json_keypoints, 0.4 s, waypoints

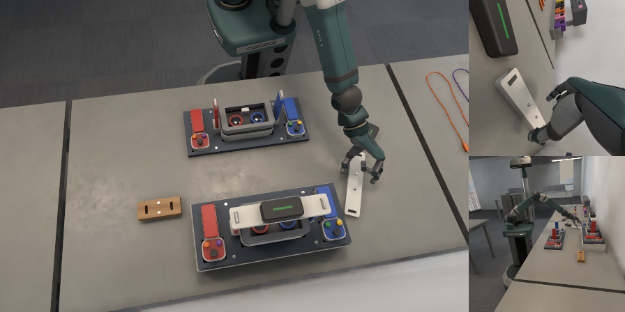R -89 726 46, 34 50 -80, -75 66 10, 48, tips 15 4 124, 15 89 125, 7 43 74. Base. Camera 365 863 826, -15 -36 -92, -95 32 3
{"arm": {"points": [-129.5, 665.1, 141.1, -63.9, 703.2, 42.2, -114.4, 747.8, 49.0], "thumb": [15.1, 3.6, 124.4], "index": [15.2, 89.4, 125.1], "middle": [6.6, 43.2, 73.9]}, "base": [0.0, 0.0, 0.000]}

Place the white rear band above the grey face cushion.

{"arm": {"points": [-137.1, 659.2, 124.2, -61.9, 715.6, 42.3, -118.4, 752.0, 43.2], "thumb": [15.0, 4.2, 124.2], "index": [15.2, 89.6, 125.1], "middle": [6.5, 43.8, 73.9]}, "base": [0.0, 0.0, 0.001]}
